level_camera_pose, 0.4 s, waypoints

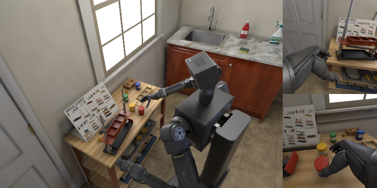R -21 1112 1185, -58 71 -41, -57 0 82, 72, tips 13 -3 105, 18 81 106, 3 82 105, -11 82 102, -23 83 89. L -135 1063 631, 8 71 70, 99 0 -11, 59, tips 12 -5 105, 18 -77 106, 3 -77 105, -10 -77 102, -22 -75 92. Base. Camera 1217, -3 64 76, 100 4 0
R495778546442571459443500582072t500500500i500500500m500500500r500500500l500500500 L466766408508571570599500489059t500500500i500500500m500500500r500500500l500500500 B500500500

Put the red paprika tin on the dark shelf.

R488790542442571460443500582072m500501500 Li500501500r500500499l499497500
